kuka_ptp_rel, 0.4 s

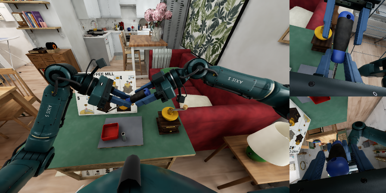R joints 81 52 -73 120 -63 46 -31, 387 -16 1175, 1 87 -49, -100 1 0, 56. L joints 43 22 -22 119 -93 93 -22, 389 26 1158, -1 -82 -57, -100 1 0, 26. Torso joints 470. Base. Head -6 40. Camera 114 -9 1408, 76 -8 -64, -11 -99 0

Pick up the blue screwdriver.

R: PTP_REL {A1 -0.08, A2 -0.66, A3 -0.48, A4 0.09, A5 -0.91, A6 -0.62, A7 0.68}
L: GRIP(0.0)
